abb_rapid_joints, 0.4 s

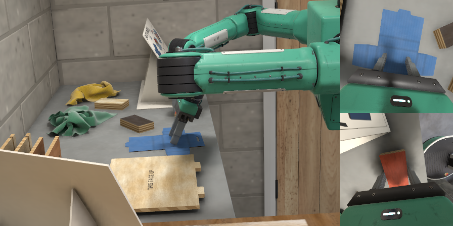R joints 88 58 -95 113 -94 84 -33, 529 -291 17, 0 0 -100, -100 4 0, 57. L joints 92 11 -103 107 64 -85 110, 539 -38 17, 41 8 -91, 19 -98 0, 55. Torso joints 522. Base. Camera 322 1517 582, 14 -94 -30, -99 -12 -6
T_ROB_R: MoveAbsJ [87.5,58.0,-95.4,112.5,-94.3,83.6,-33.0], vmax, fine, tool0;
T_ROB_R: g_MoveTo 57.2;
T_ROB_L: MoveAbsJ [91.6,11.1,-102.9,106.6,64.1,-85.4,110.0], vmax, fine, tool0;
T_ROB_L: g_MoveTo 54.7;
Set_torso [521.6];
Set_base [0.0,0.0,0.0];

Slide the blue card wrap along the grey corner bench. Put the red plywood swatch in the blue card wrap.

T_ROB_R: MoveAbsJ [87.5,58.1,-95.4,112.4,-94.3,83.6,-33.1], vmax, fine, tool0;
T_ROB_R: g_MoveTo 47.2;
T_ROB_L: MoveAbsJ [91.4,10.4,-103.0,105.5,63.9,-85.3,109.7], vmax, fine, tool0;
T_ROB_L: g_MoveTo 55.0;
